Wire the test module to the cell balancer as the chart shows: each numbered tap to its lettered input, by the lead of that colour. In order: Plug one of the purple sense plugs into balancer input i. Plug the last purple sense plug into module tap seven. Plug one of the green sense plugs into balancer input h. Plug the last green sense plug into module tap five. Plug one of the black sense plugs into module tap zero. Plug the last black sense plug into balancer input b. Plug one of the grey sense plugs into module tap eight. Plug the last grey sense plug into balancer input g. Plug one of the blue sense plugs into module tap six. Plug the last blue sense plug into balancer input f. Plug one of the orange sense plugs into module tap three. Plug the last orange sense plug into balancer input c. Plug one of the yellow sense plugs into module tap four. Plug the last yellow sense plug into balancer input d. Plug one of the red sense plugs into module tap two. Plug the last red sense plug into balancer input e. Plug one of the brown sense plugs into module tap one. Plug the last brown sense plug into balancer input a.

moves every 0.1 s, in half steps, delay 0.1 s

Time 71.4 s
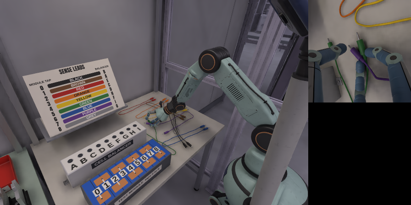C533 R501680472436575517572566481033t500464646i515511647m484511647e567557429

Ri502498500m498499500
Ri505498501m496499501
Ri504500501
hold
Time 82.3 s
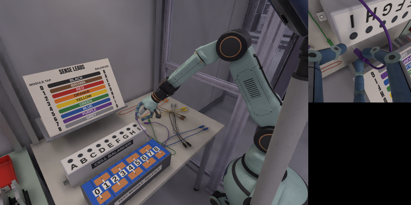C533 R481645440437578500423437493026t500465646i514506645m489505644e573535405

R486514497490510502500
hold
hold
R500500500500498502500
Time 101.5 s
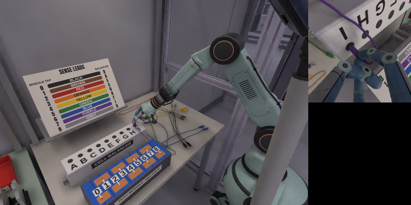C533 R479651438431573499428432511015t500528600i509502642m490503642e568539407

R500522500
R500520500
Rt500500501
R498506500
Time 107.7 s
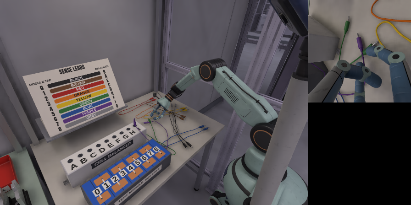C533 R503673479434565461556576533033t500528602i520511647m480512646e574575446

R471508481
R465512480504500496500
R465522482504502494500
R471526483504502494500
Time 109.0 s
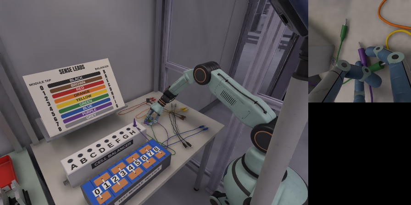C533 R493680473438570465560571536028t500528602i517510647m484509647e567578442

Ri494497497m510496493
Rm505501499
Ri493499497m503503500
Ri493498497
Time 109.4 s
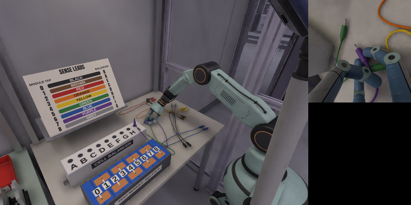C533 R493681473438570465560571536021t500528602i515507647m490504643e567578442

Rt500500498
hold
hold
hold
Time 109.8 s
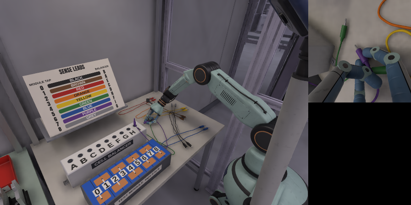C533 R493681473438570465560571536022t500528600i514507646m489506643e567578442

hold
hold
hold
hold
hold
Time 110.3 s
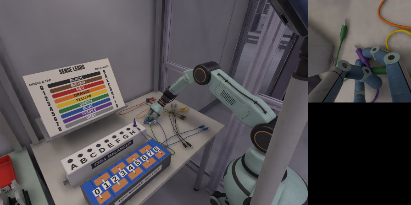C533 R493681473438570465560571536022t500528600i514507646m489506643e567578442

hold
R506468502500502502500
R512434503502502502500
R520404499504502500500
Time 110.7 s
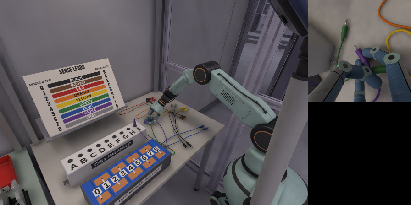C533 R493678473438570465560572536022t500528600i514507646m489507643e568576442

R524384491504500496500
R525378479499496488500
R523378467497494482500
R520382453497492476500
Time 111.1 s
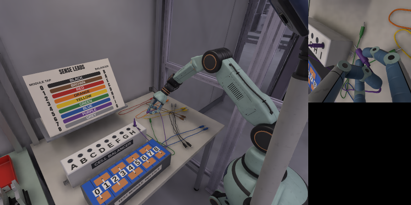C533 R498655471440573467562569537022t500528600i514506646m489507643e573557434

R517388439499492472500
R511396427503490468500
R504404416504490462500
R496416402508490460500
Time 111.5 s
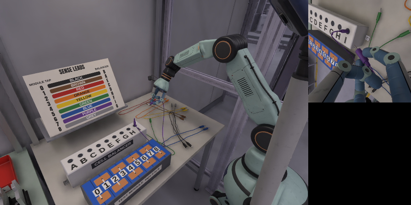C533 R503631459457583464573555541022t500528600i514506646m489507643e578541420

R489432392510488458500
R481450387514488455500
R473470383518488455500
R469496383522488457500
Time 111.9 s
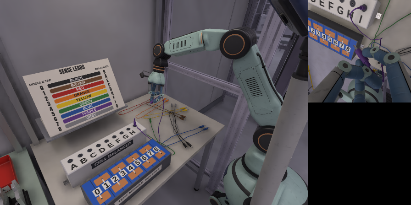C533 R502616437487594470582527550022t500528600i514506646m489507643e576533405

R467516387524488459500
R469536397526490461500
R474554407530494463500
R480572417532494463500
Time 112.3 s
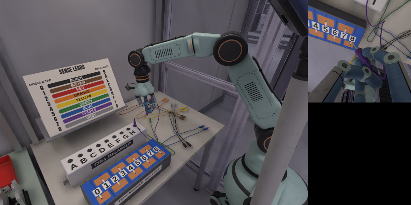C533 R496619413519597488581491558022t500528600i514506646m489507643e564537394

R487584429534494464500
R491598442537496466500
R494606454537498470500
R499596472527498477500
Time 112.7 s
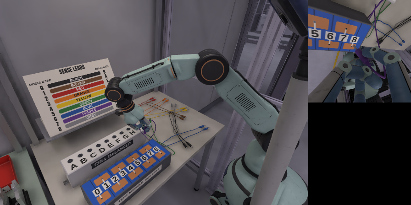C533 R493636398545588514572455554022t500528600i514506646m489507643e546551383

R501576486515500485500
R502540496508500494500
hold
R500500500
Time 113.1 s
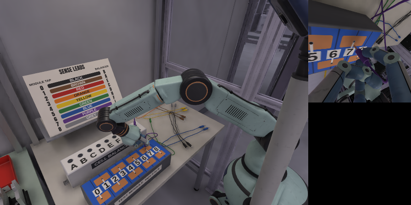C533 R493652395556579526565439546022t500528600i514506646m489507643e536564378

hold
hold
hold
hold
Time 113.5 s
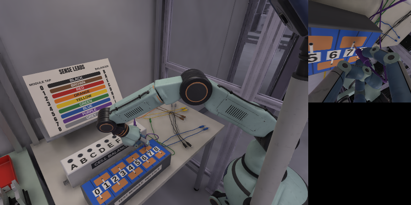C533 R493652395555579526565439546022t500528600i514506646m489507643e536564378

hold
hold
R500504502508506496500
R498508504514512493500
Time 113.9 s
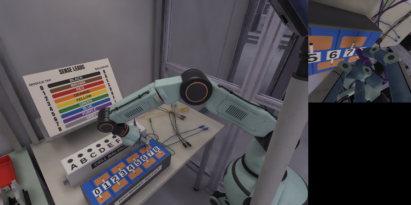C533 R493652395555579526565439546022t500528600i514506646m489507643e536564378

hold
R500502502504502498500
hold
hold
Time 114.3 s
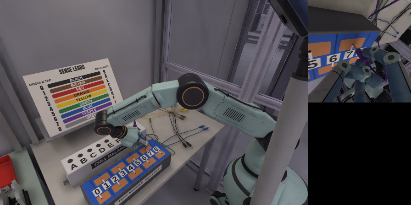C533 R493653395559575528565434538022t500528600i514506646m489507643e534568377

R500502500
R500504498
R500508498
R500512500
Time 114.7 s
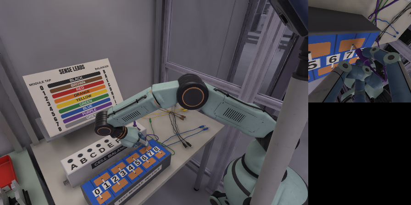C533 R493653395559575529565434538022t500528600i514506646m489507643e534569377

R500516500
R500516500
R500518500
R500518500
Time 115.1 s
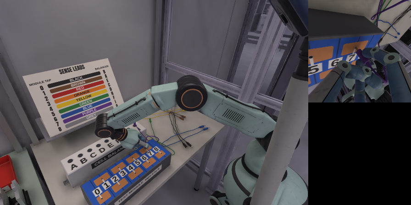C533 R493656395559575529565434538022t500528600i514507646m489507643e533570377

R500514500
R500514500
hold
R502506500
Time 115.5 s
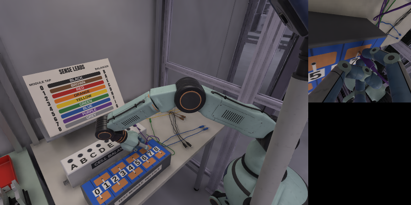C533 R493659395559575529565434538020t500528600i513506645m490507643e532572377

R504496500
R504488502
hold
R502494500
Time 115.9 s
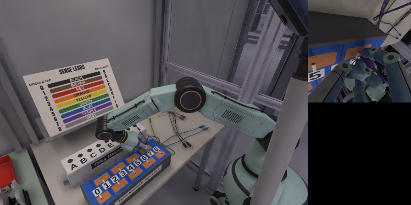C533 R493659395559575529565434538019t500528600i513504645m490506643e533571377

hold
R500498500
hold
Rt500500502i508504500m493504499
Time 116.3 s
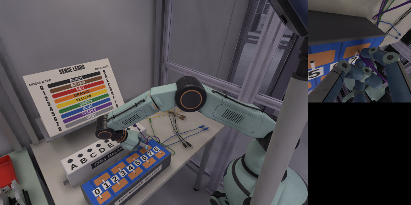C533 R493658395559575529565434538019t500528600i512504645m490506643e533571377

Ri507504499
Rt500500499i507504499m493504499
Ri505504500m493504501
Ri500502502m497502503
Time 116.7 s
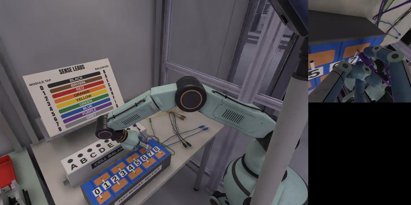C533 R493658395559575529565434538028t500528601i518507644m484509642e533571377

Ri498501502m501499503
Rm503498502
Rt500500501i497500501m502499502
hold
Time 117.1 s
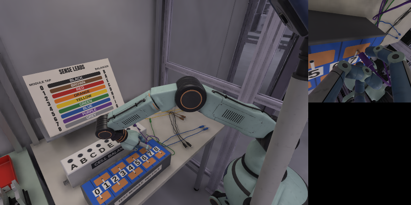C533 R493658395559575529565434538030t500528600i518509646m483510645e533571377

Rt500500502
Rt500500502
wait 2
R500490500
R500478502
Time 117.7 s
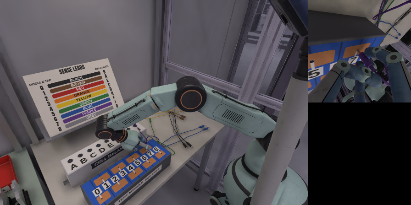C533 R493658395559575529565434538029t500528602i516510647m483510646e533571377

R500472502
R500476502
R500486502
hold
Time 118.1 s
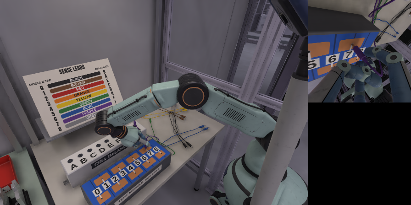C533 R493652396559575529565434538029t500528602i516510647m483510646e534568377

hold
hold
Ri487493495m511494497
Ri485492492m515492492
Ri486492492m514492492
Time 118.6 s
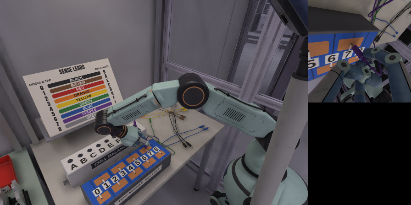C533 R493652396559575529565434538021t500528602i511507645m487507645e534568377

Ri486492491m514492491
Ri485494491m515494491
Ri485496491m516496491
Rt500500497
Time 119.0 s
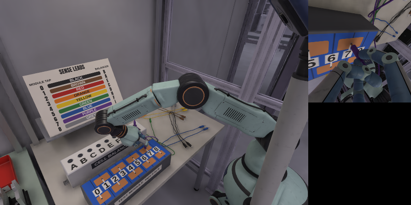C533 R493652396559575529565434538016t500528603i509501642m489502643e534568377

Ri486498492m515498491
Ri487497492
hold
hold
R502508500
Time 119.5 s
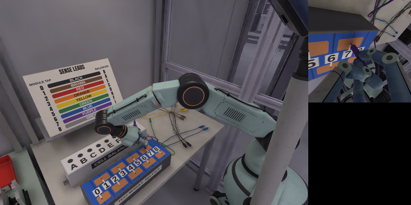C533 R493652396559575529565434538015t500528600i508502642m490502642e534568377

R504514500
R502520500
R500524500
R500522500
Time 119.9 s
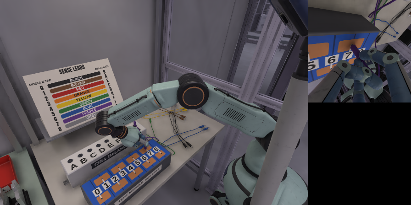C533 R494654396559575529565434538016t500528600i508504642m490503642e534568377

hold
R502502500
R504492500
R502492500
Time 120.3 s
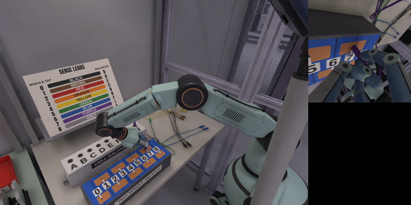C533 R493655396559575529565434538016t500528600i509504642m490504642e534569377

Ri486497492
Rt500500501m513499493
Rt500500502
Ri504503500m495504500
Rt500500502i507504499m493504499
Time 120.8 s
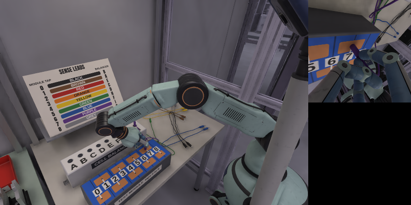C533 R494654396559575529565434538015t500528601i509502642m491502641e534568378

hold
Rt500500498i508505500m491505500
Ri506505504m495504504
Ri501503504m500502504
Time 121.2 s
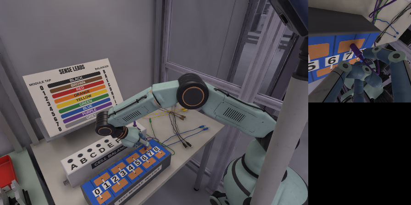C533 R494654396559575529565434538027t500528601i517507641m483507641e534568377

Ri498501503m504500503
Ri498500502m502500502
Rt500500501i499500502m501501502
Rt500500502
hold
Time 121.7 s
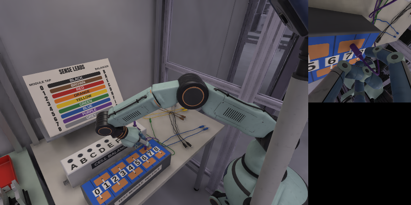C533 R494654396559575529565434538029t500528601i517509647m483510646e534568377

Rt500500502
hold
R500496502500502500500
R490474506498504508500
R483454515495508518500
R488456537483518531500
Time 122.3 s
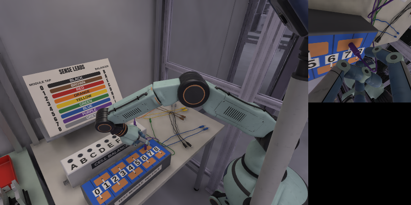C533 R492650397557578527568437538029t500528603i517509647m484510646e535567378

R496470556474530539500
R503482562472538541500
R507492560474540539500
R506498556476542539500
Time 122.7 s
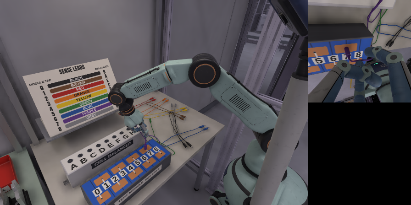C533 R491645407536593501590465528029t500528603i517509647m483509646e545554389

R508502552480544539500
R510506548484546537500
R512508546486548535500
R512508546489550532500
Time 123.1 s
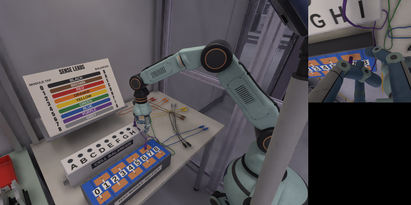C533 R492646418505598480600495498029t500528603i517509647m483510646e558544399

R512508546491550530500
R512510544495552528500
R510514542499554528500
R510514540503554526500
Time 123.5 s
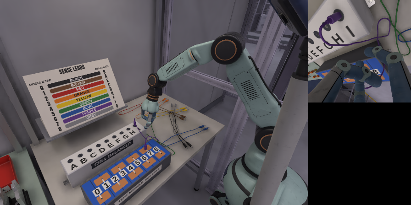C533 R494648427474594479590516460029t500528603i517509647m483510646e568538404

R512514542505554522500
R512516542509554518500
R512520542517552515500
R512522544534540511500
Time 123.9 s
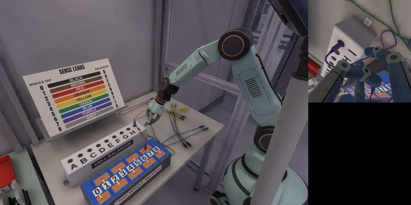C533 R496652437455589499563531429028t500528603i517509647m484510646e574534404

R510524546550526504500
R508526548556522500500
R508532550552526500500
R508534550540538500500
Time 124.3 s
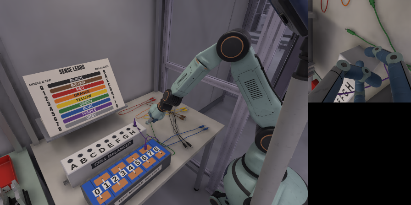C533 R498657449456581539546558433029t500528603i517509647m484510646e571535401

R506536550528550503500
R506542552524558503500
R502548550522558501500
R502552542516546499500
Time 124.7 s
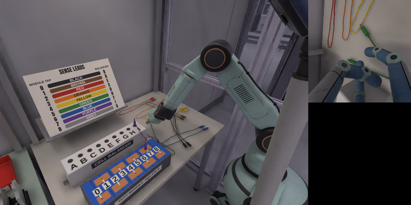C533 R501665461476569568520572433028t500528603i517509647m484510646e559545402

R499550532510530498500
R499532518506516498500
hold
hold
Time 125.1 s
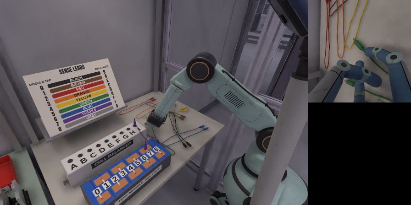C533 R502673468492565576508576436029t500528603i517509647m484510646e548557405

hold
hold
hold
R496502510
R495506522
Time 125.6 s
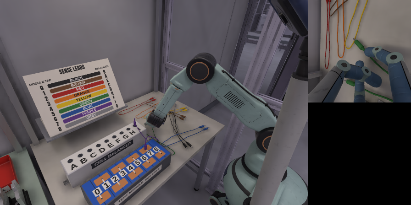C533 R502673468492565576508576436029t500528603i517509647m484510646e548558405

R493512530
R491516534500498502500
R491522532
R495528528502496500500
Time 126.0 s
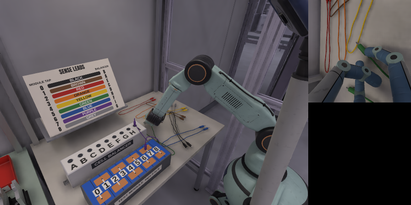C533 R500676474491565576508576436028t500528603i517509647m484510646e548561408

R497528516
R496522508500498502500
R498512504
hold
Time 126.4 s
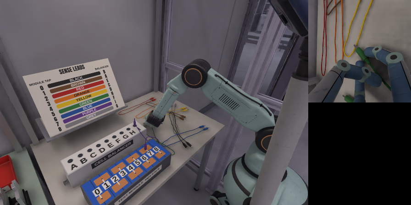C533 R499681478489564576508577436028t500528603i517508646m484509646e546566411

R502504500i500502501m499501501
Ri500504501
Ri492498501m508497501
Ri484493492m513494495
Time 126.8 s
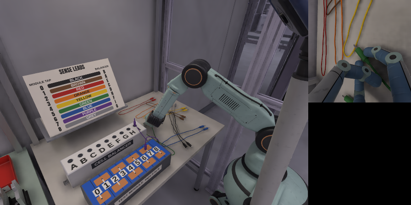C533 R500681478489564576508577436027t500528603i516508646m483508646e546566411

Ri486494492
Ri490498493m509498495
Ri492502496m509501496
hold
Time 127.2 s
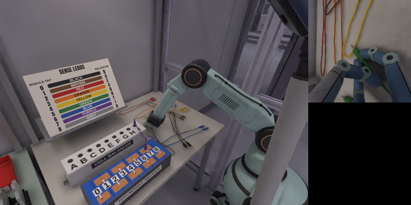C533 R500681478489564576508577436020t500528603i511504644m487504646e546566411

Rt500500499i492501497
hold
hold
hold
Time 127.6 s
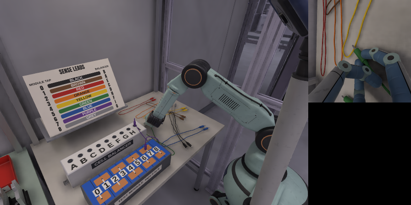C533 R500681478489564576508577436021t500528602i511506644m487506646e546566411

R500468498502500502500
R502434496502498504500
R508406490502488504500
R511394485502476500500
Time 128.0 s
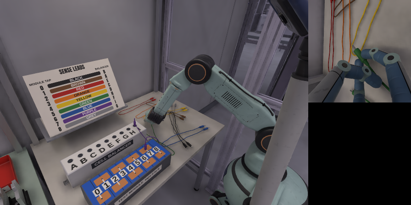C533 R500672477486563576508577437021t500528602i511506644m487506646e548561410

R513396481500460494500
R513406477499448488500
R513418473501446486500
R511424470503444484500
